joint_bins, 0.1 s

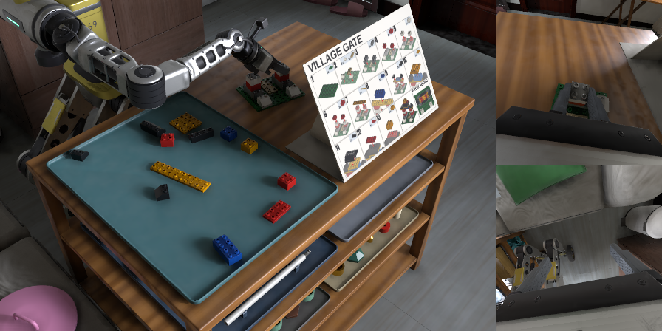R joints 43 97 -22 128 -73 103 -144, 281 -371 887, 0 0 -100, 0 -100 0, 110. L joints 62 87 120 102 120 43 -37, -401 536 842, -75 21 -63, 26 96 0, 31. Torso joints 237. Base. Camera 606 1448 1691, -51 -54 -67, -71 70 -2

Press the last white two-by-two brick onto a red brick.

128 128 128 128 128 128 128 255 128 128 128 128 128 128 128 94 128 128 128 128
